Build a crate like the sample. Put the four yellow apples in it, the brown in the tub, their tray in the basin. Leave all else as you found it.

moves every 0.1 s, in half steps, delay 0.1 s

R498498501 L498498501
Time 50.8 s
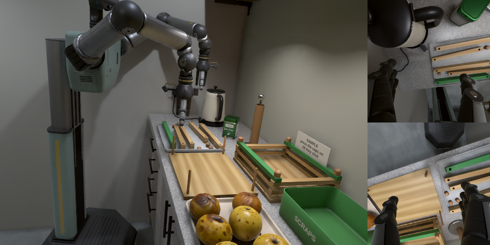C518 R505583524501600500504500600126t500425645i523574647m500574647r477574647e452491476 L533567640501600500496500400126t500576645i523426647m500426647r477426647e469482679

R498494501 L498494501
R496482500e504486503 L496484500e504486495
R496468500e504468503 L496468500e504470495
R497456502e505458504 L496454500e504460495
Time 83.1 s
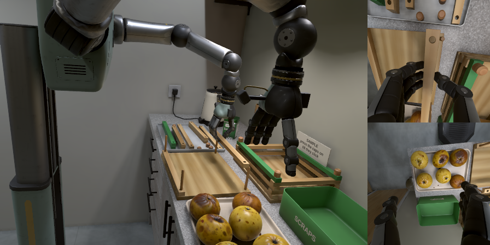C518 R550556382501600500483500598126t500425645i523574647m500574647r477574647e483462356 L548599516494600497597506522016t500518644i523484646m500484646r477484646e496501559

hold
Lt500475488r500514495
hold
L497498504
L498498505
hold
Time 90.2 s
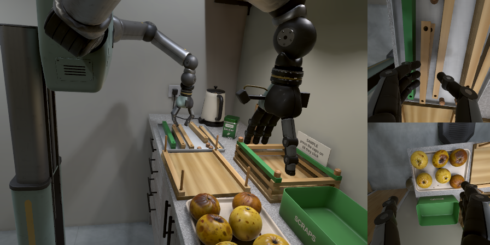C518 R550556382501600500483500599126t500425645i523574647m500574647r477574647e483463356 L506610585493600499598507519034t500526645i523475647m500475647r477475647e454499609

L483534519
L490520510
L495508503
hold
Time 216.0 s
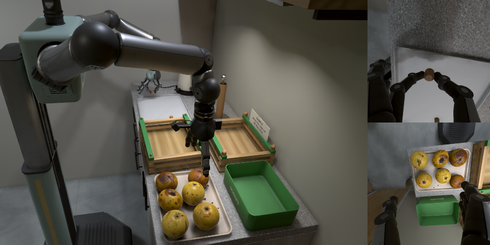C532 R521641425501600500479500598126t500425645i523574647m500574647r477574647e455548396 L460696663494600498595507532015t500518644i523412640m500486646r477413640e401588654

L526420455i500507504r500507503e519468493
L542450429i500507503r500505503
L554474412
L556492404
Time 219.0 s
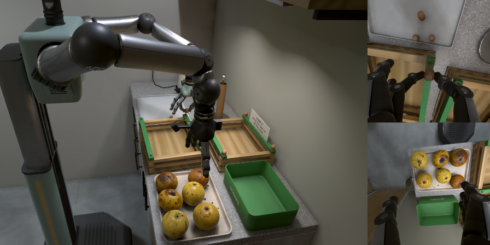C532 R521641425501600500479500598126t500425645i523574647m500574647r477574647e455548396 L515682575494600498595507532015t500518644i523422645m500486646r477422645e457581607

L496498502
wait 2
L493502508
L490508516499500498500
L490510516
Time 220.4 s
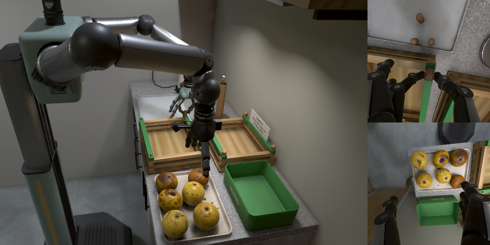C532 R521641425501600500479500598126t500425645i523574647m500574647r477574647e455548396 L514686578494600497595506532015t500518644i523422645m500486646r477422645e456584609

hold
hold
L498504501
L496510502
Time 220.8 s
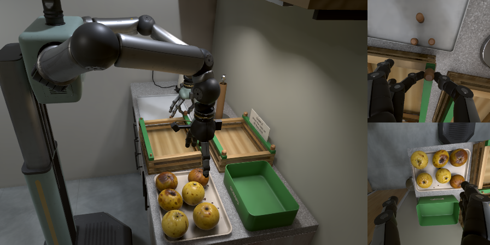C532 R521641425501600500479500598126t500425645i523574647m500574647r477574647e455548396 L514687578494600497595506532015t500518644i523422645m500486646r477422645e456584609

L496512502
L496512502
L496512502
hold
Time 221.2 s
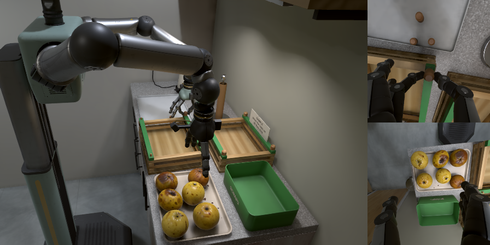C532 R521641424501600500479500598126t500425645i523574647m500574647r477574647e455548396 L514688578495600497595506532015t500518644i523422645m500486646r477422645e456585608

hold
L496506502
L496502502
L496498502
L496494502
L496492502
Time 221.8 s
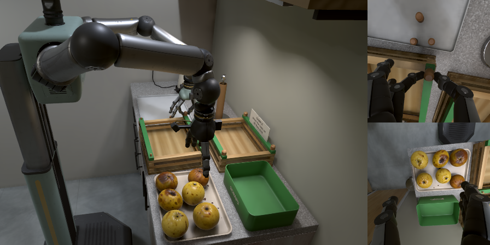C532 R521641425501600500479500598126t500425645i523574647m500574647r477574647e455548396 L514688578494600497595506532015t500518644i523422645m500486646r477422645e456585608

hold
hold
Lt500487495m500521491
L496492502t500499500m500501500
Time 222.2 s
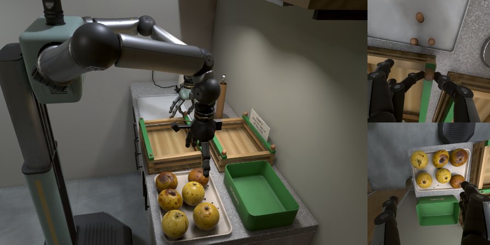C532 R521641425501600500479500598126t500425645i523574647m500574647r477574647e454548396 L514688578494600497595506532015t500518644i523422645m500486646r477422645e456585609

Lt500501500m500499500
hold
Lt500500499m500500499
L496496500t500501499i500498499m500500499r500498499
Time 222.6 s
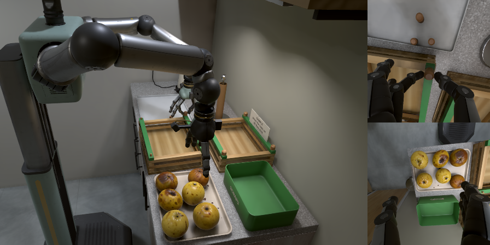C532 R521641425501600500479500598126t500425645i523574647m500574647r477574647e454548396 L514687578495600497595506532020t500520645i523422645m500483647r477422645e456584609

L495480503t500505499i500497499m500495499r500497499
L490462512t500509500i500486493m500490499r500487492
L473454534i500483491m500492500r500483489
L457462556500498500500t500504501i500484490r500483489
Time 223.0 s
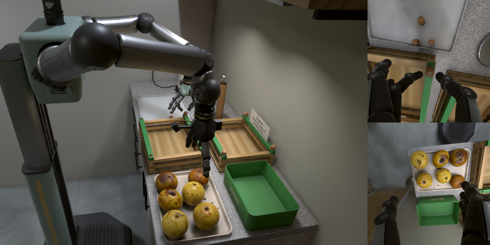C532 R522641424501600500479500598126t500425645i523574647m500574647r477574647e455548396 L513683578495600497595506532026t500524644i523418643m500480646r477418644e455582611

L446488570t500500501i500488491r500488491
L443516574i500495496r500492494e460500554
L451546563501498502500r500496496
L461564551i500496497
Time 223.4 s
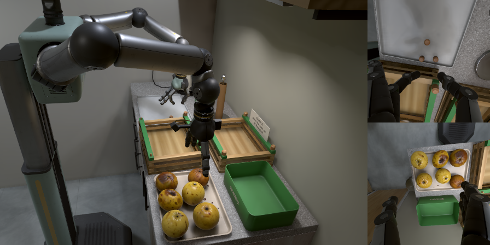C532 R521641425501600500479500598126t500425645i523574647m500574647r477574647e455548396 L502681594495600498594506533035t500527645i523403634m500475646r477401633e446579624

L468572539i500496496r500496497
L473568534i500496496r500498498
L478562527r500496496
L483554520500498500500i500498498r500498498
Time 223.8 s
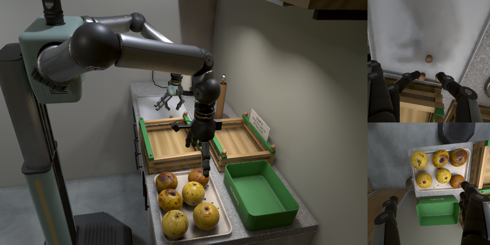C532 R522641425501600500479500598126t500425645i523574647m500574647r477574647e455548396 L496697602494600498594507533034t500527645i523401633m500475646r477399631e442586630

L488538513
L494522505
Li500495496
L497500499
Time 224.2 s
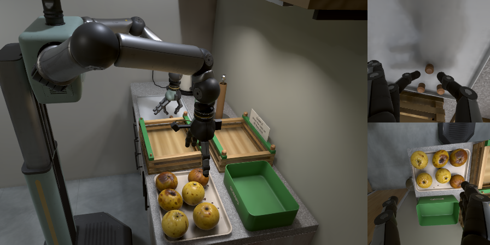C532 R521641425501600500479500598126t500425645i523574647m500574647r477574647e455548396 L494704605494600498594507534034t500527645i523403634m500475646r477397629e441591630

hold
hold
Li500498498
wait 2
Li500497498
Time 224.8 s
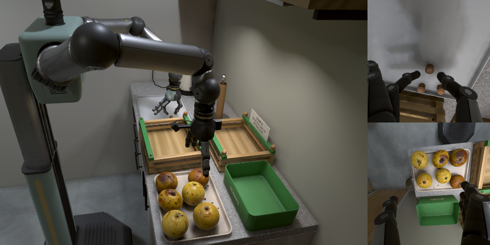C532 R521641425501600500479500598126t500425645i523574647m500574647r477574647e455548396 L494704604494600498594507534034t500527645i523399631m500475646r477397629e441591630

hold
Li500498498
hold
L498498501
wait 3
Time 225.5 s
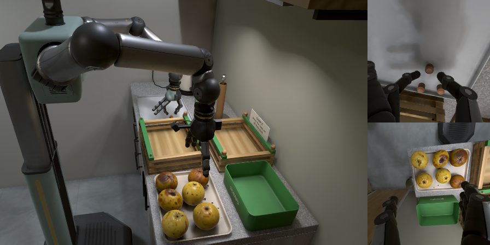C532 R521641425501600500479500598126t500425645i523574647m500574647r477574647e455548396 L494704604494600498594507534034t500527645i523397629m500475646r477397629e441591630

hold
L497510499499498498500t500496500m500503500
L497520499501496497500t500495500m500504500
L498528501t500495500m500504500
L498528501500498500500t500495500m500504500
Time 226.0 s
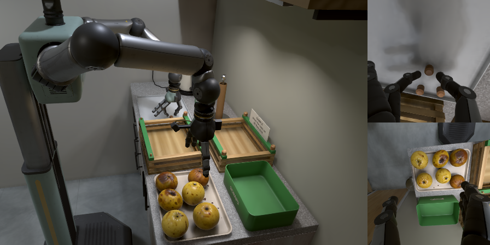C532 R521641425501600500479500598126t500425645i523574647m500574647r477574647e455548396 L494706604495600498593506536030t500524645i523397629m500477646r477397629e441593630

L497520499t500495500m500504500
L498510501t500495500m500504500
Lt500495500m500504500
Lt500495500m500504500
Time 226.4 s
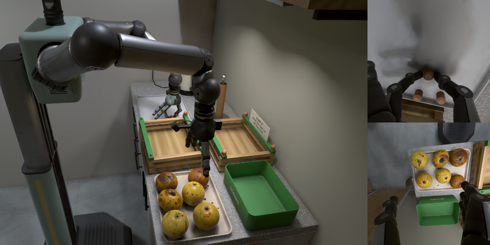C532 R521641425501600500479500598126t500425645i523574647m500574647r477574647e455548396 L494711604494600498593506536021t500519645i523397629m500481646r477397629e442595629

Lt500495498i500501501m500508497r500501501
Lt500486493i500506505m500522490r500506505
Lt500477488m500535481
L497496499t500476487i500506505m500536479r500506505
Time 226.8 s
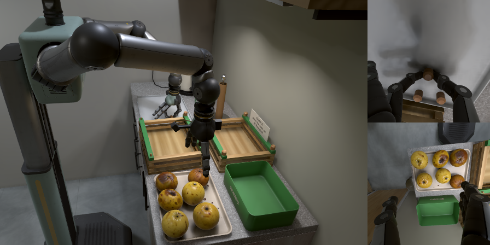C532 R521641425501600500479500598126t500425645i523574647m500574647r477574647e455548396 L494711604494600498593506536016t500517645i523400631m500483646r477400631e442596629

L497482499t500476488i500506505m500536480r500506505
L496462500i500506505r500506505
L495436498i500507505r500507505e496460509
L494416496i500507505r500507504e492448511
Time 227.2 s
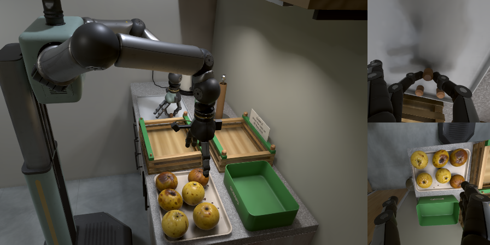C532 R521641425501600500479500598126t500425645i523574647m500574647r477574647e455548396 L494706604495600498593506536015t500516644i523406637m500483646r477406637e441593630

L493402495
L487404491i500504503r500506504
L475414472i500502501r500507504
L458436454i500500499r500507504
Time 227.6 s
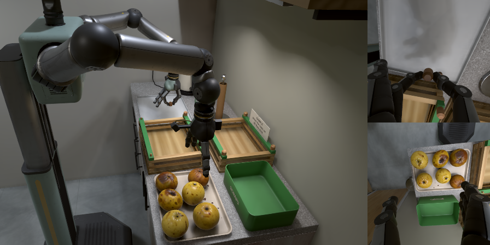C532 R521641425501600500479500598126t500425645i523574647m500574647r477574647e454548396 L492685602495600498593505536015t500516644i523412641m500483646r477413641e437582634

L446462438r500503502
L439486428r500502501
L434496424e511498490
L434500424m500536479r500500499
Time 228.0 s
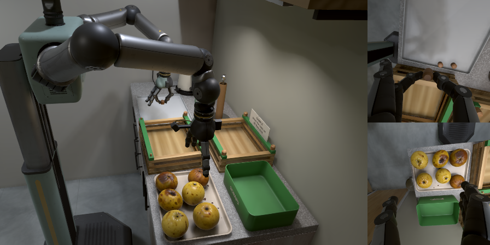C532 R521641425501600500479500598126t500425645i523574647m500574647r477574647e455548396 L481679588495600498593505536015t500516644i523416643m500483646r477418644e435578635

L434500424r500501500
L435502425
L437504429r500503501
L442506435
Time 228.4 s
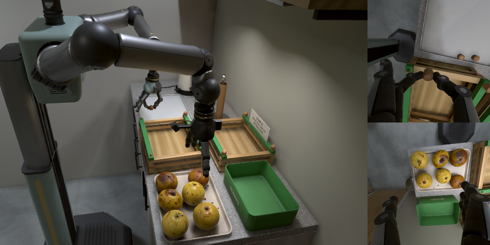C532 R521641425501600500479500598126t500425645i523574647m500574647r477574647e455548396 L467679571495600498593505536015t500516644i523417643m500483646r477420644e439578632

L452510446
L464514460e523510475
L477512476e516502483
L486506489e508506489
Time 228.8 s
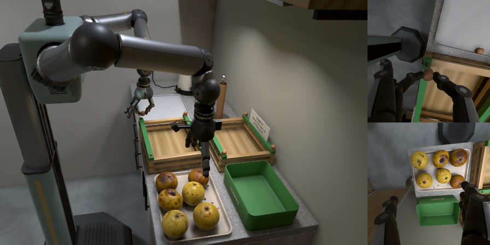C532 R521641425501600500479500598126t500425645i523574647m500574647r477574647e455548396 L458682560495600498593506536015t500516644i523417643m500483646r477422645e444581627

L492502497e504504494
Le500502500
hold
hold
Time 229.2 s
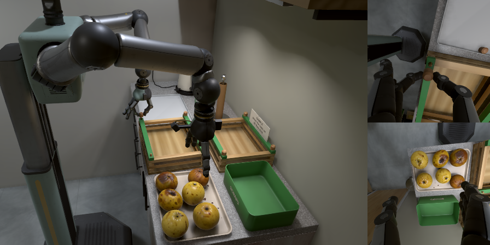C532 R521641425501600500479500598126t500425645i523574647m500574647r477574647e455548396 L457682559495600498593506536015t500516644i523417643m500483646r477422645e445581625

hold
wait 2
L497502508498500501500
L497506515
L495508516496500500500
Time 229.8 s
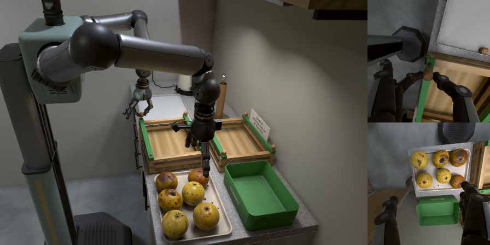C532 R521641424501600500479500598126t500425645i523574647m500574647r477574647e455548396 L457683560494600497593506536015t500516644i523417643m500483646r477422645e445582626

L495508512
L496508506
L497508504
L498510501
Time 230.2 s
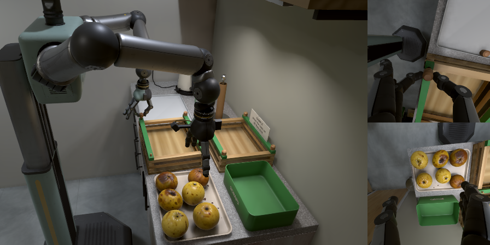C532 R521641425501600500479500598126t500425645i523574647m500574647r477574647e455548396 L457685562494600496593507536015t500516644i523417643m500483646r477422645e442583629

L498508501
L496506502
L496506502
hold
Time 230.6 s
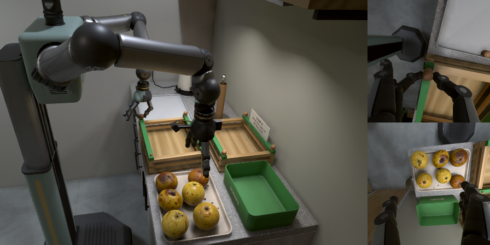C532 R521641425501600500479500598126t500425645i523574647m500574647r477574647e455548396 L457687562494600496593507536015t500516644i523417643m500483646r477422645e443584629

hold
hold
L498506501
L498512501
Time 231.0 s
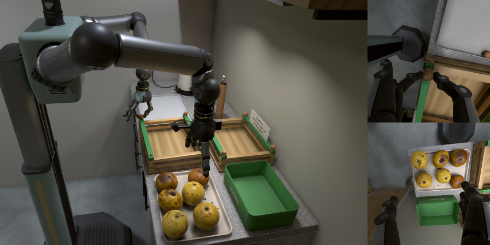C532 R521641425501600500479500598126t500425645i523574647m500574647r477574647e455548396 L457687562494600496593507536015t500516644i523417643m500483646r477422645e443585629

L498512501
L496510502
L496510502
hold
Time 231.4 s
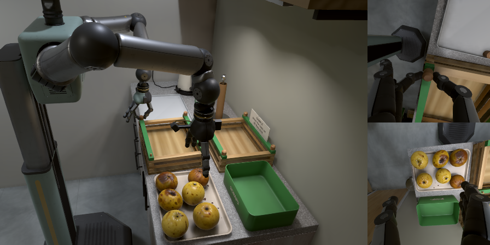C532 R521641424501600500479500598126t500425645i523574647m500574647r477574647e455548396 L457689562494600496593507536015t500515644i523417643m500483645r477422645e443586629

hold
L498506501
L498502501
L498498501
L498494501
hold
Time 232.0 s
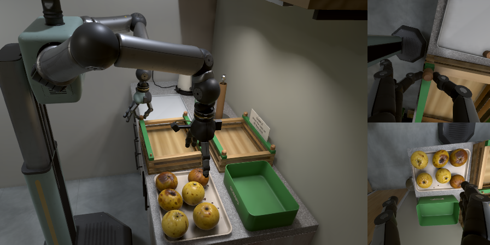C532 R521641425501600500479500598126t500425645i523574647m500574647r477574647e455548396 L457689562494600496593507536015t500515644i523417643m500483645r477422645e443586629

hold
hold
L498494501t500488496i500497498m500520492
Lt500499500i500499500m500501500
Lt500501500m500499500
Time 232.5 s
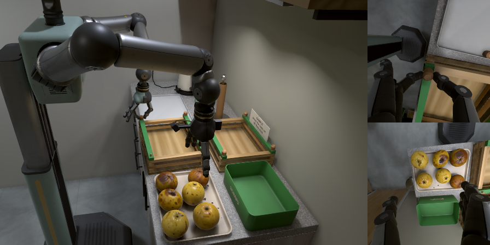C532 R521641425501600500479500598126t500425645i523574647m500574647r477574647e455548396 L457688562494600496593507536016t500516644i523417644m500483646r477422645e443586629

hold
L496496502t500501499m500500499
L497494504t500501499m500500499r500498499
L500478504t500507500i500496497m500496500r500494497
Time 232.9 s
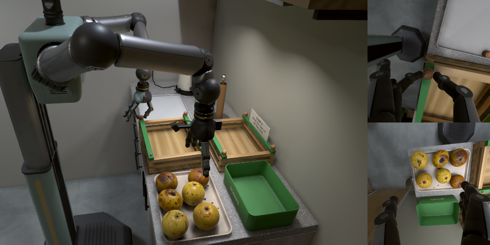C532 R521641425501600500479500598126t500425645i523574647m500574647r477574647e455548396 L457688562494600496593507536020t500518645i523416643m500480646r477422645e443585629

L509460509t500509500i500489493m500493500r500487493
L534452523t500508501i500486490r500486492
L560458539i500486490m500497500r500487492
L576476549503502501500r500489492e496474505
